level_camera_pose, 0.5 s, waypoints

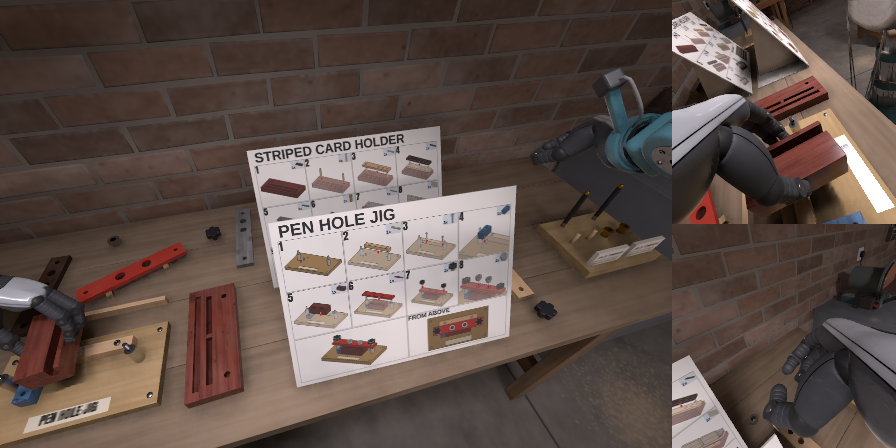R 332 267 435, -45 71 54, 77 0 64, 7, tips 17 31 107, 18 63 108, 6 43 74. L -459 466 208, 13 94 -31, -93 0 -38, 49, tips 14 -15 124, 20 -79 125, 4 -80 125. Base. Head 0 45. Camera 1441, 0 70 71, 100 0 0
R583567359455571554577500564007t500500500i500500500m500500500 L385617302513594469407500462049t500500500i500500500m500500500 B500500500 E500500

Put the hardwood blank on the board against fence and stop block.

R583567359455571554576500565007 L386617301500594466400500501035t505457485i500530492m500518495
